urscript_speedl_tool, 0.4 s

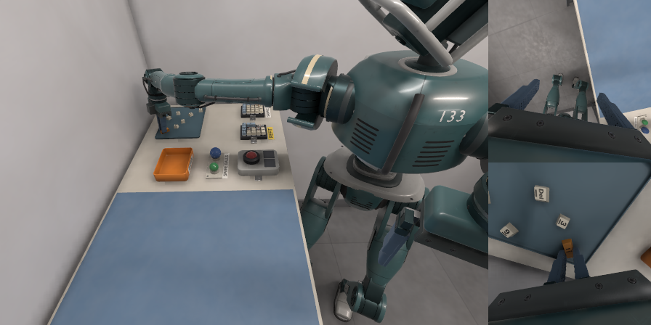R -356 562 846, -10 99 -10, 63 -2 -78, 15. L 229 310 125, 0 100 0, -87 0 50, 110. Base. Camera 586, -2 67 74, 100 3 0

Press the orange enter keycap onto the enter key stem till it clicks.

speedl(in_tool([-0.004, 0.002, -0.044, 0.00, 0.00, 0.00]), a=5) # right
rq_move(227) # right
speedl(in_tool([0.000, 0.000, 0.000, 0.00, 0.00, 0.00]), a=5) # left
rq_move(0) # left
set_base([0.000, 0.000, 0.000])
